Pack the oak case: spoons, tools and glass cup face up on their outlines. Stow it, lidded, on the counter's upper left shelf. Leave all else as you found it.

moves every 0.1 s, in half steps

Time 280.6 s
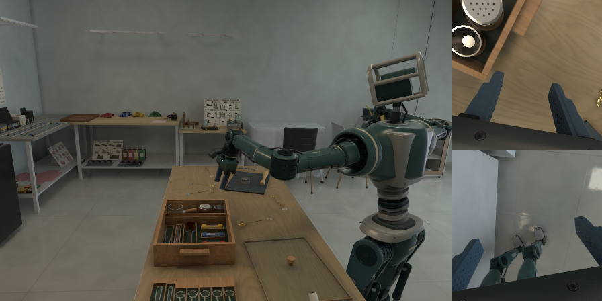C515 R697601693479597511591515540110e773569655 L499619576474596509471483594054e549574505

L558498605496558501500
L558498605496558501500
L558500605494558502500
L557498604495558503500
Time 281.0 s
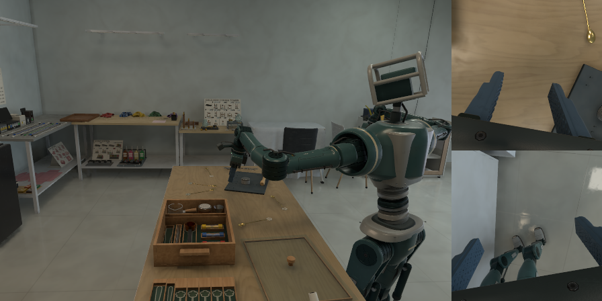C515 R697601693479597511591515540110e773569654 L511618598479597515512487598054e544578519

L558498605497558502500
L560498604497558502500
L560498604498558504500
L559498603498558504500
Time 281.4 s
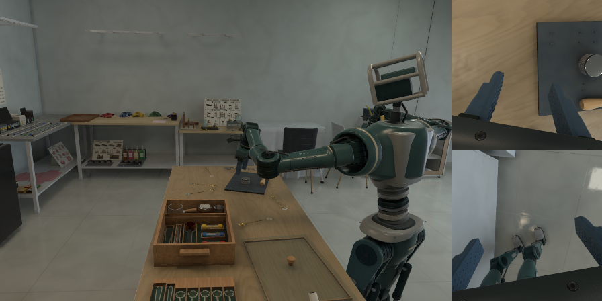C515 R697601693479597511591515539110e773569654 L524618621485597521553490584054e542583537

L557498604498558504500
L558498605499558506500
L559498603499558506500
L559496603501558504500
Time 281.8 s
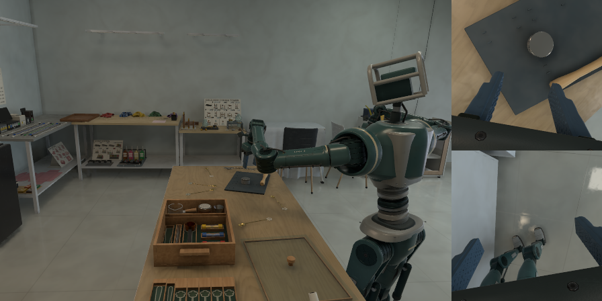C515 R697601693479597511591515539110e773569655 L536617642491597524583494555054e544584556

L560496604501558504500
L559496603502558506500
L560498602502558506500
L559498600502558506500
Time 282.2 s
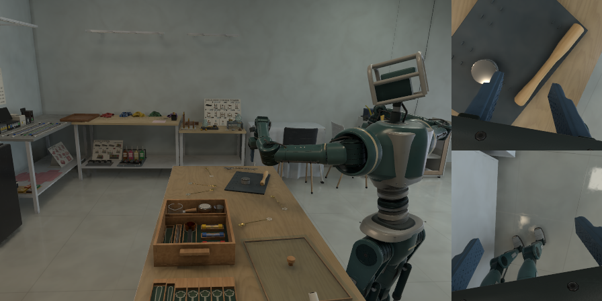C515 R697601693479597511591515539110e773569655 L548617664499596526599497516054e550582576

L554496596503554505500
L549498585502548503500
L535498561502536503500
L522498536502522503500
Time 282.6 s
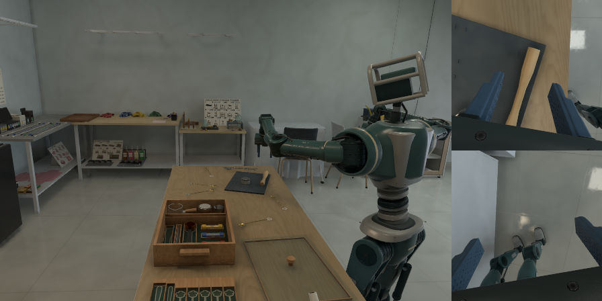C515 R697601694479597511591515539110e773569655 L559616682506596526598499481054e562578593

L508500516501510502500
L502500506
hold
hold
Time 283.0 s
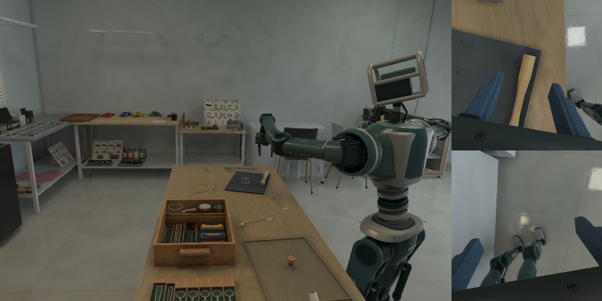C515 R697601693479597511591515540110e773569655 L560616684506596526597500477054e564577596

L498508494498500501478
L497520485494500502500
L495538470485500503500
L492550459479500504500
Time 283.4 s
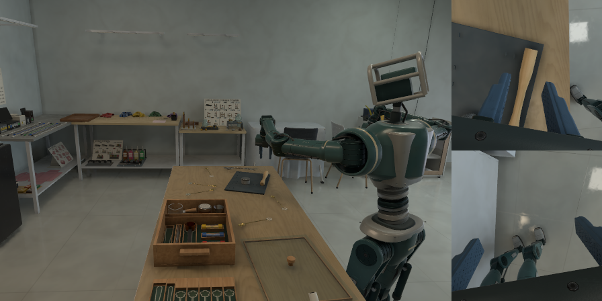C515 R697601693479597511591515540110e773569654 L559620681505598522597500477034e563578595

L492560452477500506500
L491564451476500507500
L492566455477500506500
L493566464481500503500
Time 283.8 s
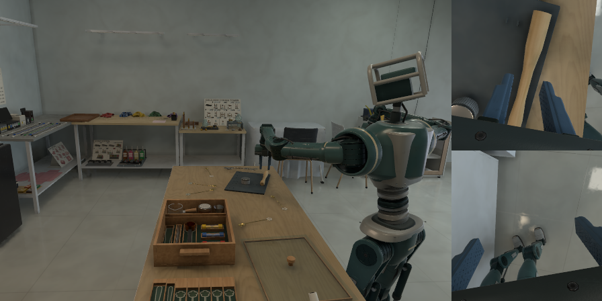C515 R697601693479597511591515540110e773569654 L558633671501600505597500477032e563583593

L497556478
L500542493496500501500
L499530498
L500522500
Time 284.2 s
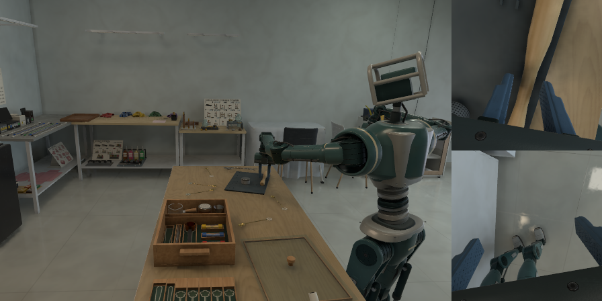C515 R697601693479597511591515539110e773569654 L557643668500600500597500477032e564587593

hold
L501504502
hold
L501500502500500500467
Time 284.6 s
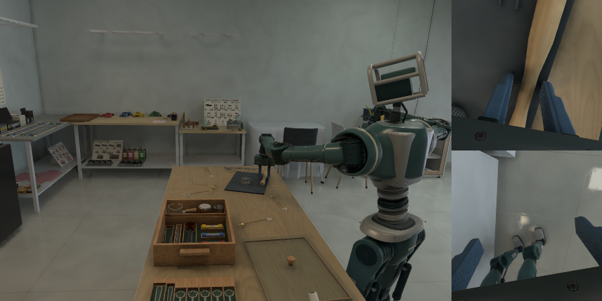C515 R697601693479597511591515540110e773569654 L557644668500600500597500477032e564588593

hold
hold
hold
hold
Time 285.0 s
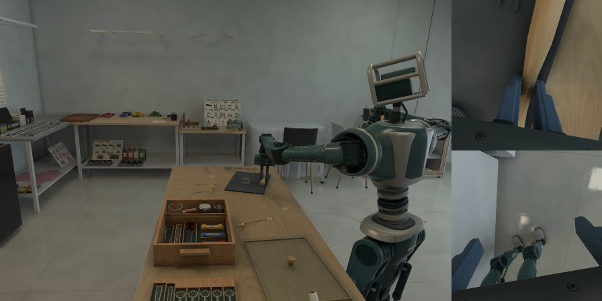C515 R697601693479597511591515540110e773569654 L557644668500600500597500477014e564588593

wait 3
L500486500
L499470498
L498442497
L493420490
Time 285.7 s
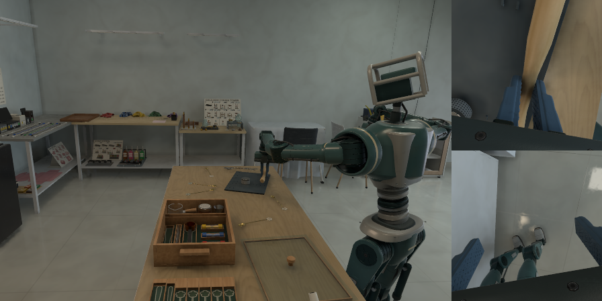C515 R697601693479597511591515540110e773569654 L557638668500600500597500477014e563585593

L479412468501498502500
L466420446502496503500
L451446422501496504500
L442472409499496506500
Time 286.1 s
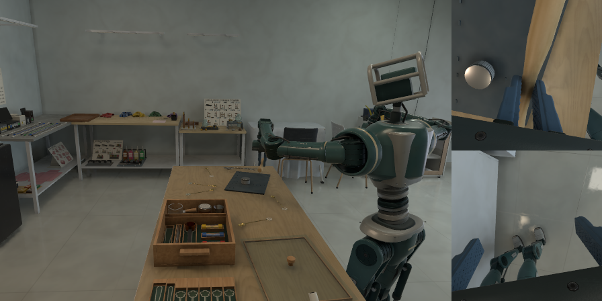C515 R697601693479597511591515540110e773569654 L550622658497600501598503479014e554579583

L440492403500494507500
L440498403502494506500
L439500401502494506500
L436500401499494506500
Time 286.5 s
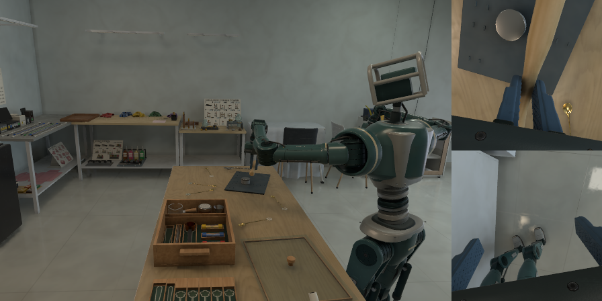C515 R697601693479597511591515540110e773569654 L538621637492600502598508483014e544580562

L437500402499496506500
L437500402500496507500
L439500404502494506500
L437500402502494506500
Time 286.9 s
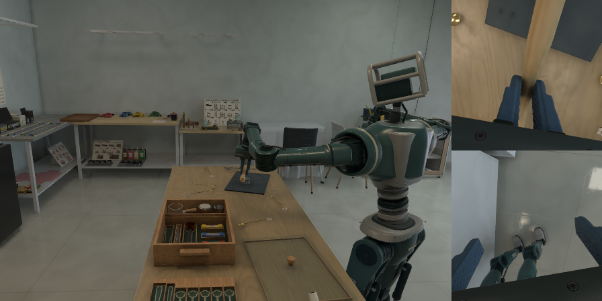C515 R697601693479597511591515540110e773569654 L525621616488599502598512486014e541579542

L439500404500494507500
L437500402500494507500
L439500401500494507500
L439498401500496507500
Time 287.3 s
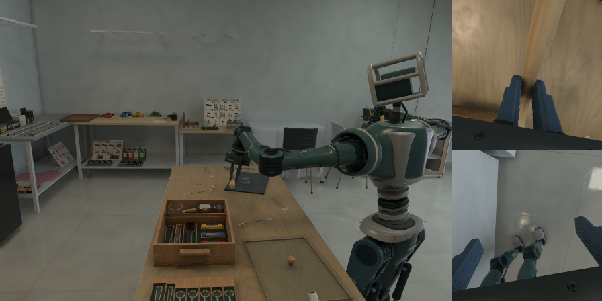C515 R697601693479597511591515540110e773569654 L512621596483599502598517491014e543577523

L439498404500496507500
L439500404499494506500
L437500402500494507500
L439498401500494507500
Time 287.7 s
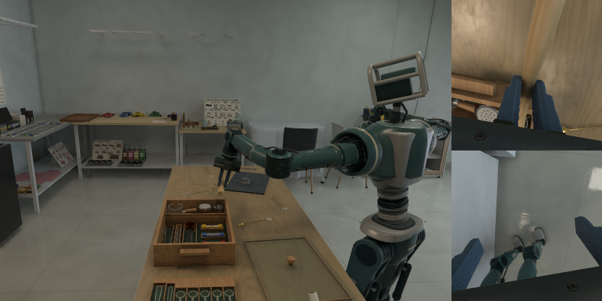C515 R697601693479597511591515540110e773569654 L499621575478598501597522494014e547574509

L439498401500494507500
L437500402500494507500
L437500402500494507500
L439498401500496507500
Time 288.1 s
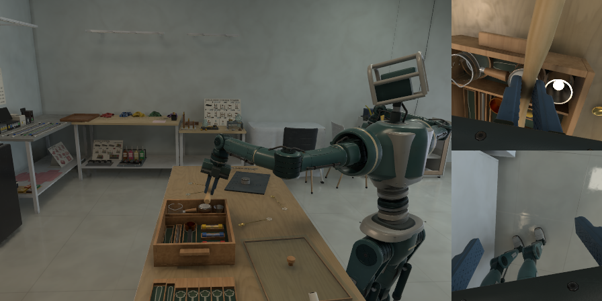C515 R697601693479597511591515540110e773569654 L486621555474596500596526498014e552570500

L439498401500496507500
L439500401500494507500
L439500401500494507500
L440500403500494507500
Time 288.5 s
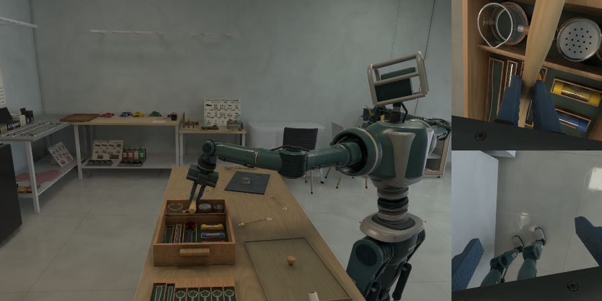C515 R697601693479597511591515540110e773569654 L473621534469595500595531502014e555568496

L440498403500494507500
L439498401498494508500
L443500411497496507500
L451500422499496506500
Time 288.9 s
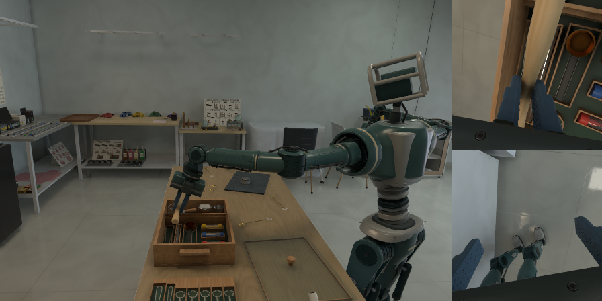C515 R697601693479597511591515540110e773569654 L460621513465594498593535505014e553570498

L463500445501496504500
L477500465
L490500485
L498500497498500501500
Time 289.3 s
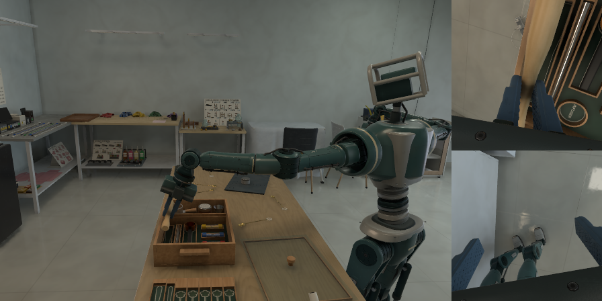C515 R697601693479597511591515539110e773569654 L455621505463593498593537507014e550572503

hold
hold
L497510502
L493522504
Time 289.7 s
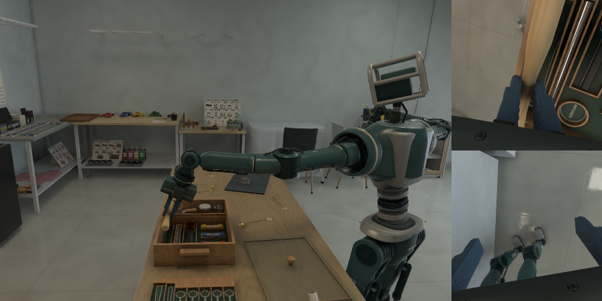C515 R697601693479597511591515540110e773569654 L455622505463593497592538507014e550572503

L493542507
L493556504
L497564502
L500562500
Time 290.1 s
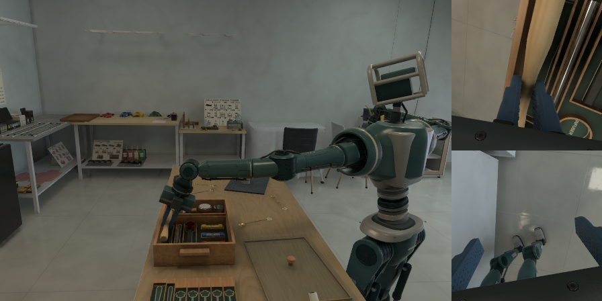C515 R697601693479597511591515540110e773569654 L453632506463593497592537507014e549575506

L500548500
L500532500
L500516500
hold
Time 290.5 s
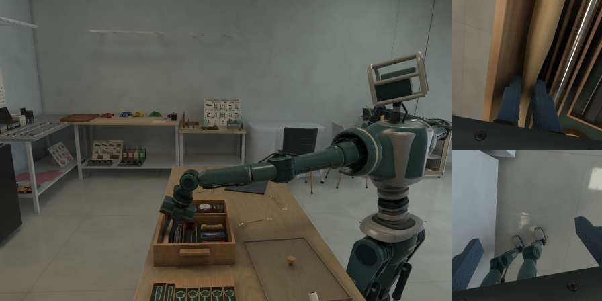C515 R697601693479597511591515540110e773569654 L453640506463593497592537507014e548577508

hold
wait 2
L501504502
L501508502500498500510
L500506500500498500507
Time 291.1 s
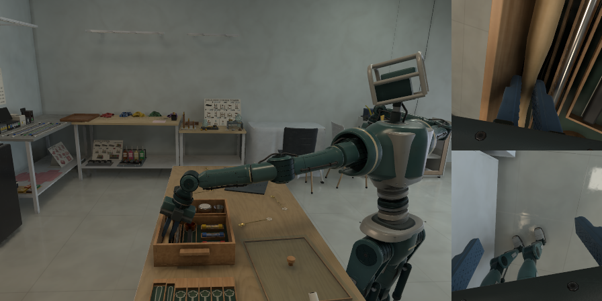C515 R697601693479597511591515540110e773569654 L454641506463593497592537507017e548577508

L500502500500500500500
hold
L498498501
L498488501
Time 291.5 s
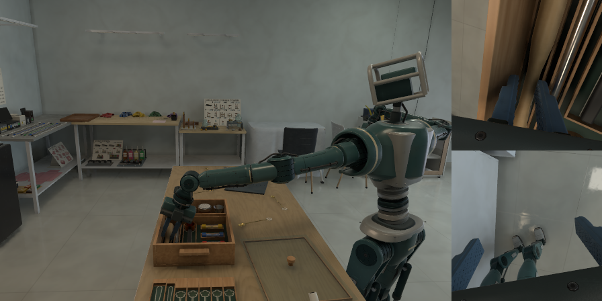C515 R697601693479597511591515540110e773569654 L454641506463593497593537507021e548577508

L498470501
L499440498
L501416502500500500540
L511404519502500499540
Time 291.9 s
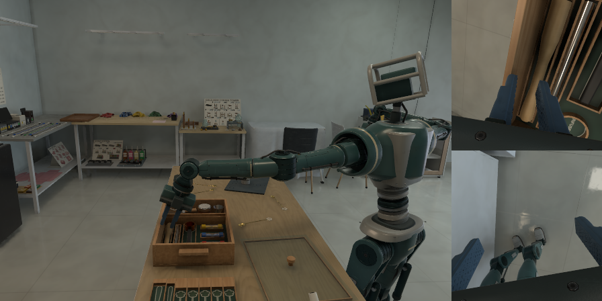C515 R697601693479597511591515539110e773569654 L454628507463593497593537507028e549574506

L522408543502498499540
L535436568502498496540
L545466590503496493535
L551490603504496492500
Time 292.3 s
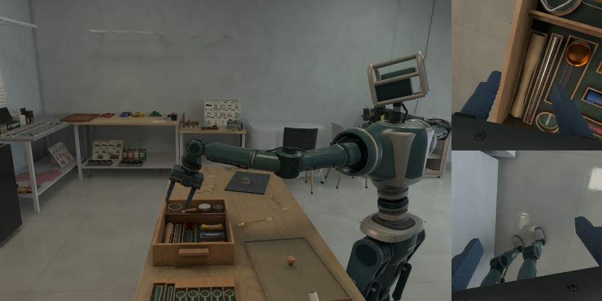C515 R697601693479597511591515539110e773569654 L462616522466594498594534510064e552570501

L554498606504496492500
L555502605506498491500
L554502606506498491500
L554502606506496491500
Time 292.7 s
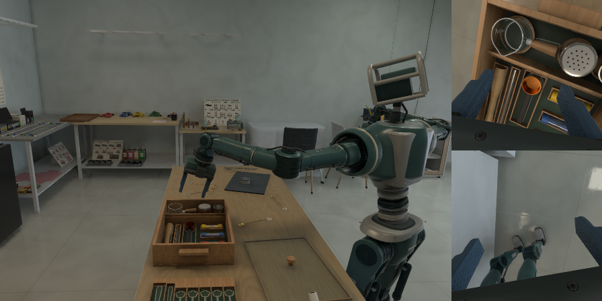C515 R697601693479597511591515540110e773569655 L473616544471596501595529513077e552571501

L552502607504496492500
L554502606504498492500
L554502606504498492500
L554500606506496491500
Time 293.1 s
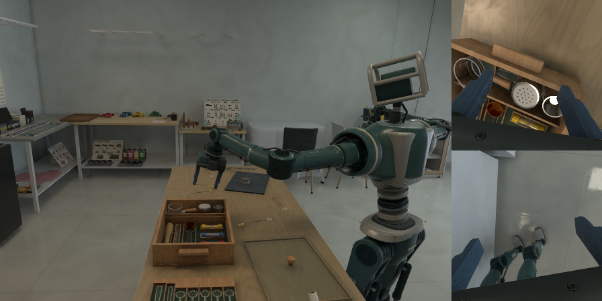C515 R697601693479597511591515540110e773569655 L485616566476597503596523516077e548574508

L554500606507496493500
L554500606506496494500e480510554
L553502604504496492500
L553500604504498492500
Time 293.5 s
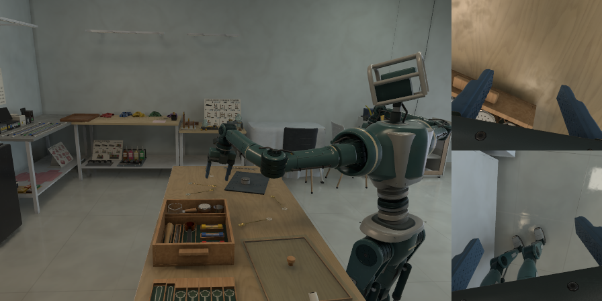C515 R697601693479597511591515539110e773569655 L496616589481598506596517520077e544577520

L553502604504498492500
L553500604506496494500
L554500606506496491500
L554500606506496491500
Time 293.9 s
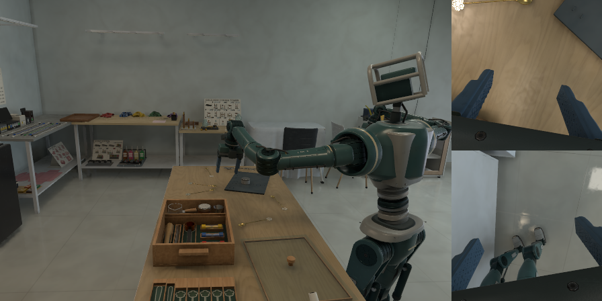C515 R697601693479597511591515539110e773569655 L507616611486599509597511523077e541580535

L554502606506496494500
L553500604506498494500
L553500604506498494500
L554500603506496494500
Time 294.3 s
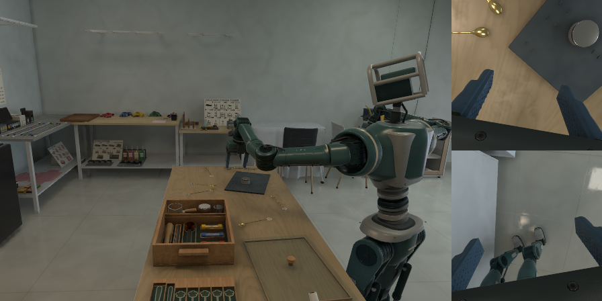C515 R697601693479597511591515540110e773569655 L518616633490599513596506526077e543581554

L554500603506496494500
L550500597506498494500
L543500587506498494500
L532500563
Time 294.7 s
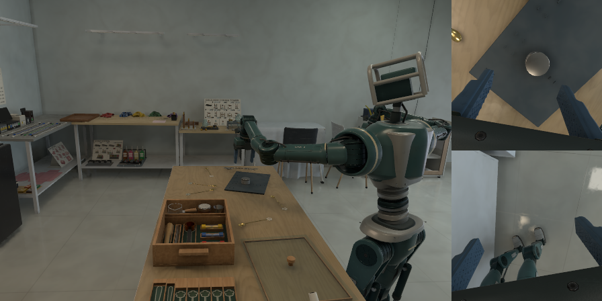C515 R697601693479597511591515540110e773569655 L528616652495599516596501528077e548580571

L519500540503498498500
L508500519
hold
hold
hold
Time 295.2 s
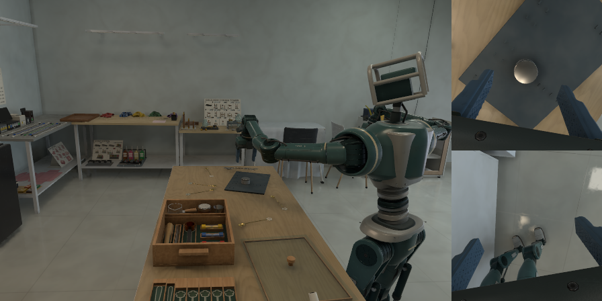C515 R697601693479597511591515540110e773569655 L530616656495598517596500529077e550580576

L504510495500500500485
L507524493
L506548494
L505566497
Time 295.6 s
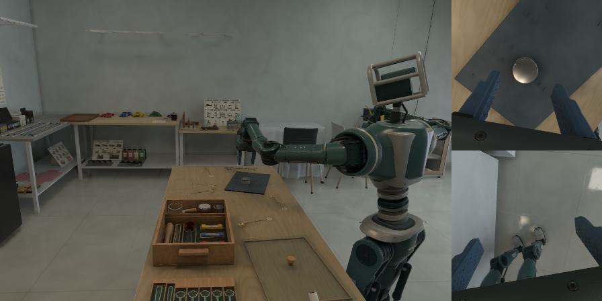C515 R697601693479597511591515540110e773569655 L531621655495598517596500529062e549583574

L502578499
L500578500
L500566500
L502552499
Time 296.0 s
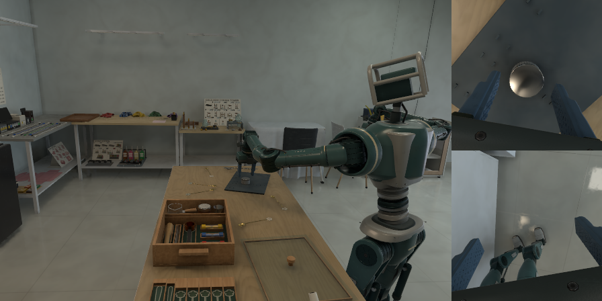C515 R697601693479597511591515539110e773569655 L531637655495598517596500528062e550589572

L500538500
L500526500
L500512500
L500504500
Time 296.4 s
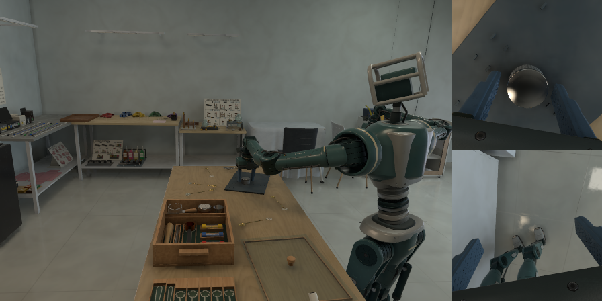C515 R697601693479597511591515540110e773569655 L531643655495598517596500528062e551592572

hold
L500500500500500500473
hold
hold
hold
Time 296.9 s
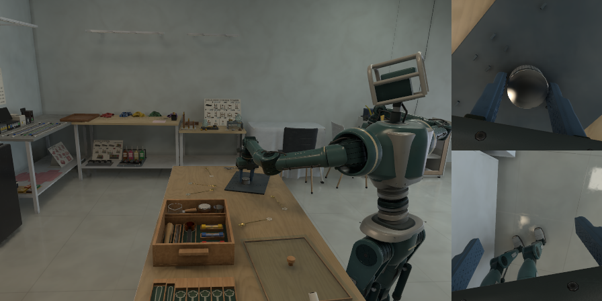C515 R697601693479597511591515540110e773569655 L531643655495598517596500528044e551592572

hold
hold
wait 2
L500488500
L500472500
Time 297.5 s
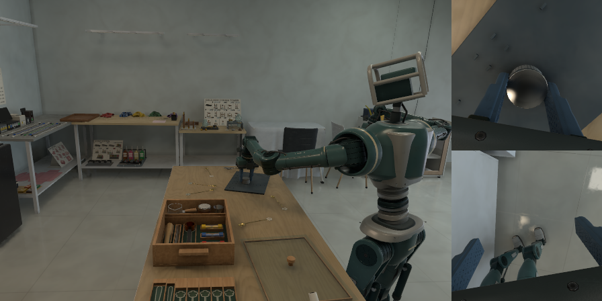C515 R697601693479597511591515540110e773569655 L531641655495598517596500528043e551592572

L497444495500498500500
L491426487500494500500
L475416466500486500500
L461426444499476498500
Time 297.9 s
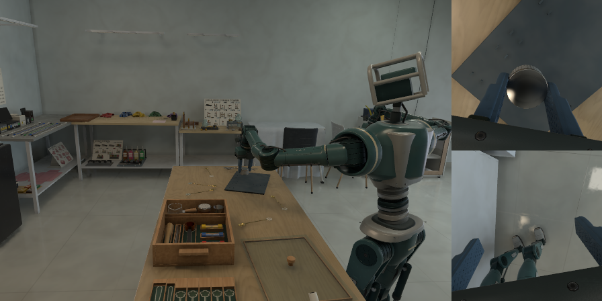C515 R697601694479597511591515540110e773569655 L528626650494598516594500535043e548586570

L446446426499466498500
L438470414500462500500
L435488409500460500500
L434498407500458500500
